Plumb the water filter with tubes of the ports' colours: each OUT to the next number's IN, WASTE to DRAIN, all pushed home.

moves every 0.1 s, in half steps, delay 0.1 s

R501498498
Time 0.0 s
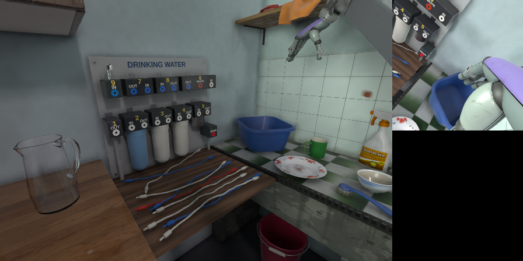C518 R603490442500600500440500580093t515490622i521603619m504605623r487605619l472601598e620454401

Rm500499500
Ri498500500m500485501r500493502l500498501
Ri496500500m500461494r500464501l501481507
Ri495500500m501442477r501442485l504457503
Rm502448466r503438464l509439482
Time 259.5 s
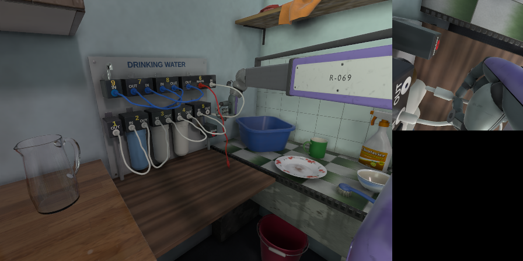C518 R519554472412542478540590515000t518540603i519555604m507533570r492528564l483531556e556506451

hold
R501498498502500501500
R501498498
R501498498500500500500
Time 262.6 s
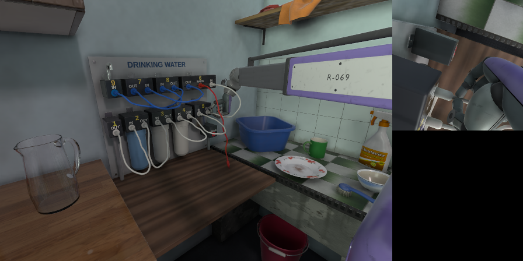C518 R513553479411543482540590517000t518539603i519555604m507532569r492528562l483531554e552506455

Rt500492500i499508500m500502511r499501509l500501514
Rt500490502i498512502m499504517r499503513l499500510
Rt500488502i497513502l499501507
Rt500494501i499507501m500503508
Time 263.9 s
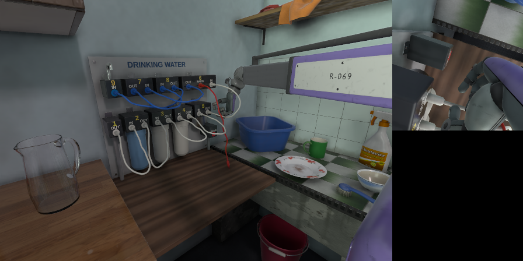C518 R522552479410541484539591514009t518528604i518567605m506536587r491531579l482532570e560506455

R558542470485532517500
R548552459481542517500
R538552452479544517500
R529552447475544515500
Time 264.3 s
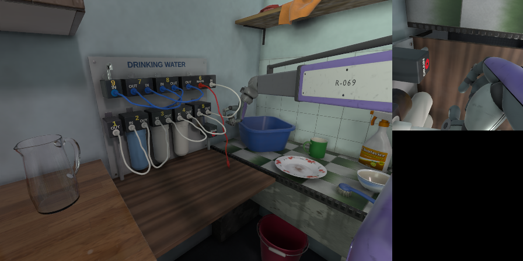C518 R532562473404529505528596493009t518528604i518567605m506536587r491531579l482532570e573518443

R523550447473544514500
R518546447471544511500
R514544447470542508500
R509544447466540506500
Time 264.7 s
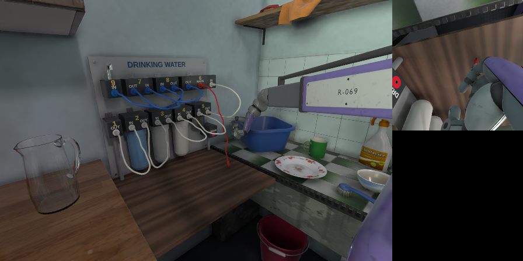C518 R536572463408524530514593467009t518528604i518567605m506536587r491531579l482532570e578528429

R506542450463540507500
R504540453463536507500
R503538455462536506500
R502538459459534507500
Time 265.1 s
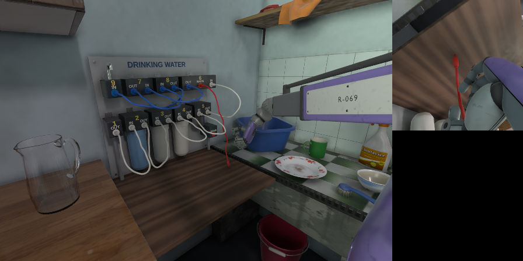C518 R537581454417530547496581442009t518528604i518567605m506536587r491531579l482532570e578536419

R498536462458532509500
R496536465456530508500
R497536470456530510500
R495534478457528511500
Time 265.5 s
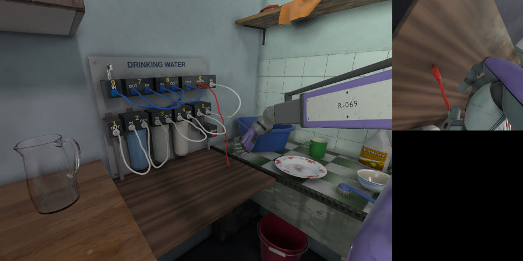C518 R537589447427541554476559423009t518528604i518567605m506536587r491531579l482532570e578542415

R494532484460524510500
R493526492467520509500
R492520498474516508500
R495510502484510506500
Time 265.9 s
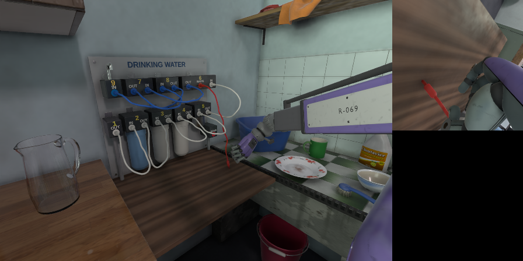C518 R536596445433550554460537416009t518528604i518567605m506536587r491531579l482532570e579549417

hold
R501500498497500501500
hold
hold
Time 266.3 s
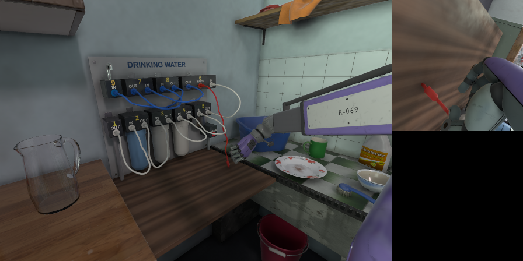C518 R535596445433551554458533416009t518528604i518567605m506536587r491531579l482532570e579550418

R491510509496500500500t500501500i500498500
R481522517489498499500t500505500i501495499
R476530522487498500500
R478528518488500501500i500497500
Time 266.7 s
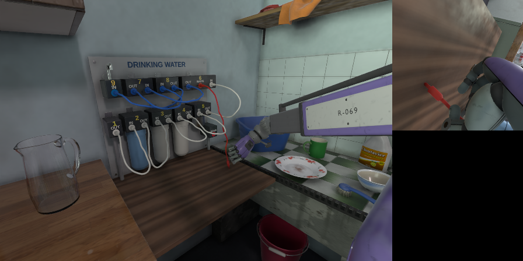C518 R532600448432554550459528413004t518531604i518564604m506536587r491531579l482532570e576554423

R482522516493500501500t500503498i500496498m500500499r500500498l500501500
R485514513t500498500i500499500m500500501r500500499l500501501
R490506506t500500501m500500501
Rt500503499i501496498m500499499r500499498l501500499
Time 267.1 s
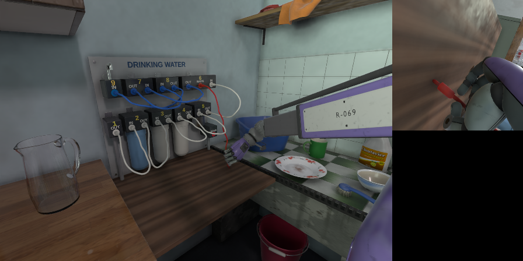C518 R529604450432555548459525412002t518532604i519562604m506536587r491532578l482532570e573557428

Rt500501501i500501501m500500499r500499500l500500501
hold
Rm500501501
Rt500503500i500496499
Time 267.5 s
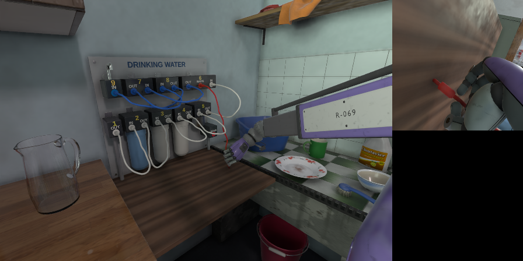C518 R529604450432555548459525412001t518533604i519562605m506536586r491531578l482532571e573557427

Rt500505500r500500499
hold
Rt500503500i501496499
Rt500502500i501496499
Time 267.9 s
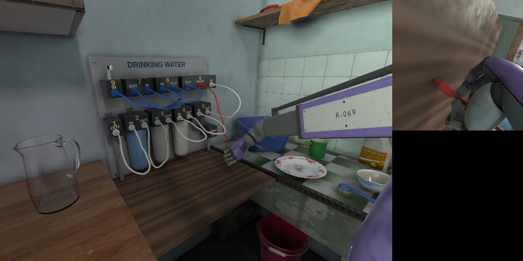C518 R529604450432555548459525412000t518538604i519558604m506537587r491531578l481532571e573557427

Ri501496499
Rt500503500i500495499
Rt500504500i500495498
Ri501495498
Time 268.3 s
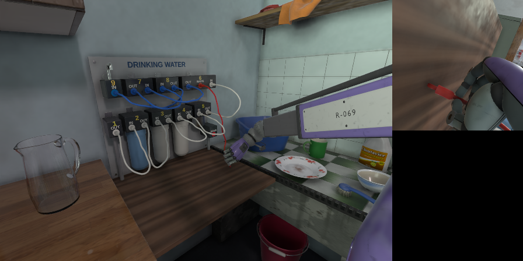C518 R529604450432555548459525412000t517538605i519556605m506537587r491531578l481532571e573557427

Rt501508494i502490493m500499498r500500498l501500499
Rt503517486i505483485m500498496r500499496l502499496
Rt504524480i505477478m500498496
Rm500498496r500499496l502499496
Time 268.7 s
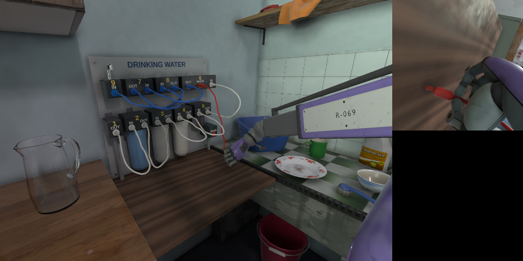C518 R529604450432555548459525412000t518539604i520555604m506535584r492530576l483531567e573557427

Rm500498496r500499496l502499496
R499494502i506479480m500498496r500499496l501499496
R498486508503496499500m500499496r500499496l501499496
R497478512511490496500m500499496r500499496l501500496
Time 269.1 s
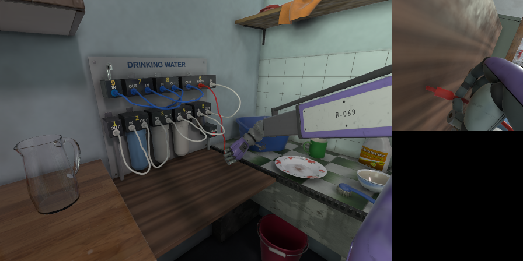C518 R529603451432555548460526412000t518539604i519555604m506533579r492529572l483530562e573556428

R496476514519482493500m500499496r500499496
R496478514526476492500m500499496r500499496
R495478515531470490500m500499496r500499496l500500498
R495478515536466488500m500499496r500500496
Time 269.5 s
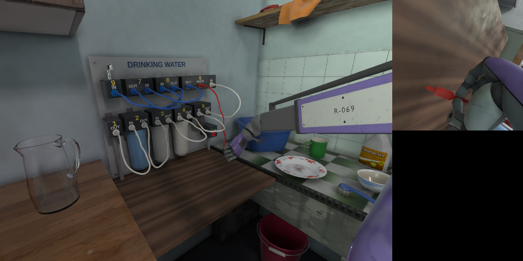C518 R527598454427551545476543413000t518540604i519555604m507532574r492528568l484530559e570550431

R495482515538464489500m500500497l500501499
R497484516537464491500m500500497r500500497l500501499
R499486517535468492500m500501498r500500497
R500488513532472493500
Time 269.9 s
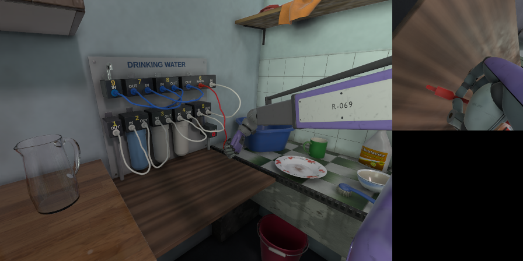C518 R526595458419545538501566425000t518540604i519555604m507532571r492528565l483531557e567545433

R499488511525476494500r500501498
R499490506517482497500
hold
R502498501503500499500
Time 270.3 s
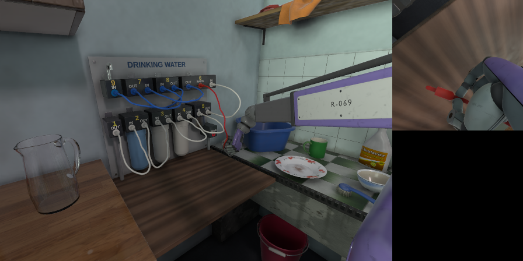C518 R526594459416543533512575434000t518540604i519555604m507532570r492529564l483531556e566543434

hold
R501498498
hold
R501494507504496500500
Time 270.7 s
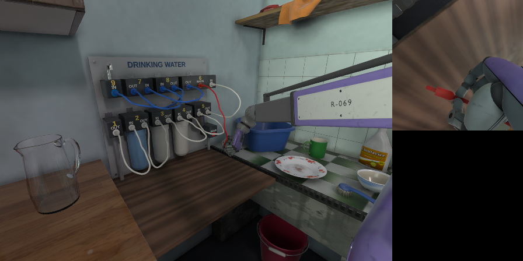C518 R526594459416543534512575435000t518540604i519555604m507532570r492529564l483531556e565543434

R501486521512488499500
R502482528521480499500
R503482530527472499500
R504484529532466497500
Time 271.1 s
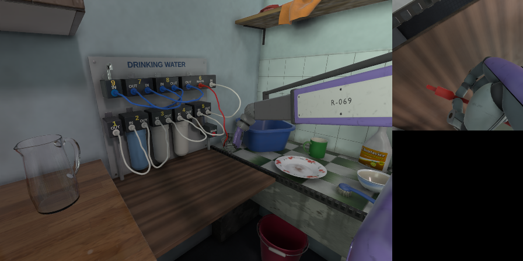C518 R526591464412539528520582447000t518540604i519555604m507532570r492529564l483531556e566541438

R506486525536464495500
R506488520536462495500
R504490520536460495500
R503492521534460494500
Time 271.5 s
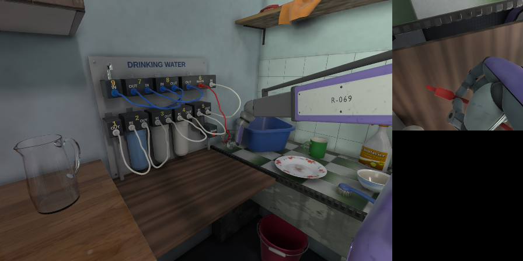C518 R527588469408537512534591476000t518540604i519555604m507532570r492529564l483531556e566538441

R503492521535460492500
R501492522532462493500
R496492527528466493500
R490494531520476494500
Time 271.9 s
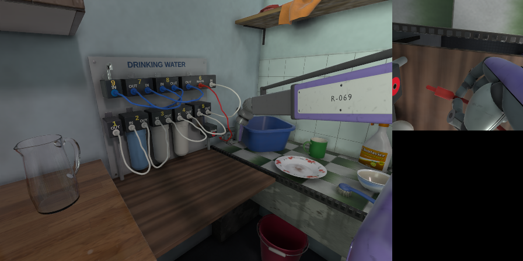C518 R527587473409541495541591508000t518540604i519555604m507532570r492529564l483531556e564536445

R483496532512486497500
R484496524
hold
R500498500
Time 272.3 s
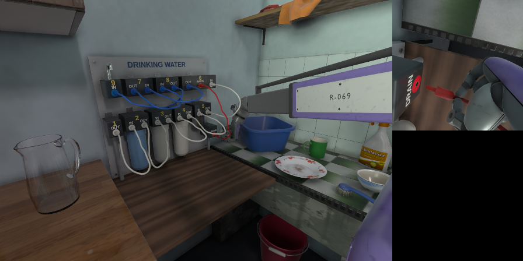C518 R524587478410543492541590515000t518540604i519555604m507532570r492529564l483531556e562536450

hold
hold
R496500505504500502500
R490500511506502505500
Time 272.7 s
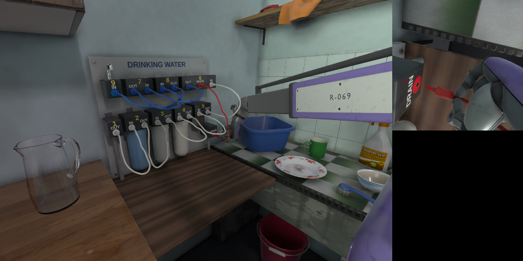C518 R524587479410543492541590516000t518540604i519555604m507532570r492529564l483531556e561536450

R489500515
R491498514504502502500
R497496512
R501494512
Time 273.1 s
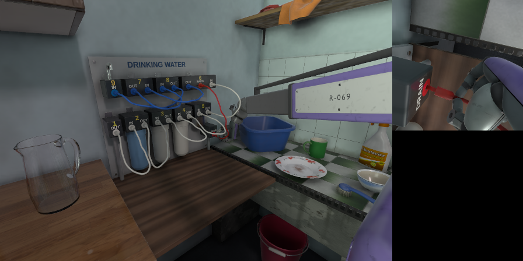C518 R522588482409541494540590518000t518540604i519555604m507532570r492529564l483531556e560537451

R503494512
R500494513
R495496515
R490498517
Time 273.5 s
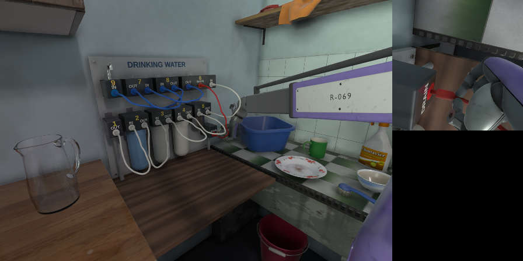C518 R523587484409541495540590518000t518540604i519555604m507532570r492529564l483531556e561537454

R489500515
R486500516
R486500516
hold
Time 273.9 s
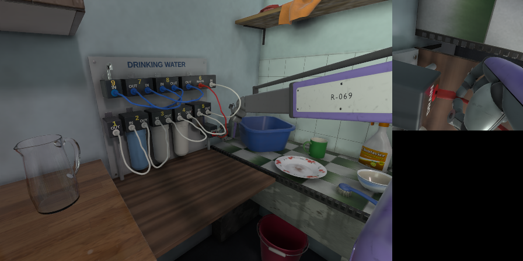C518 R521587485409541495540590518000t518540604i519556604m507532570r492529564l483531556e559537455

hold
hold
R501500503
R505498498
